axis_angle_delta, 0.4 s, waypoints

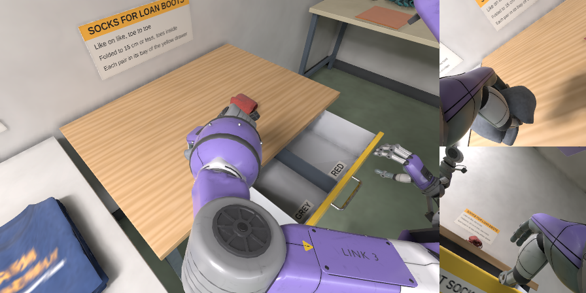R 230 -235 838, 91 0 -42, 42 0 91, 62, tips 15 8 124, 21 85 125, 4 86 125, -12 86 122. L 594 187 941, 2 0 -100, -99 -11 -2, 13, tips 15 -26 125, 21 -55 126, 4 -54 126, -13 -48 122. Base. Camera 246 455 1477, 48 -45 -75, -70 -71 -3

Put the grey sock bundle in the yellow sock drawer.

right position: 14.3 -0.2 4.0; rotation: 0.01 -1.00 0.05 0.3; gripper: 9.6; thumb: 0.0 -2.0 -0.1; index: 0.0 2.0 -0.1; middle: 0.0 2.0 0.0; ring: 0.0 2.1 0.0
left position: -10.3 -10.1 -2.5; rotation: -0.06 0.23 -0.97 4.0; gripper: 0.0; thumb: 0.0 -0.6 -0.1; index: -0.1 0.3 -0.1; middle: 0.0 0.1 -0.1; ring: 0.0 0.0 0.0
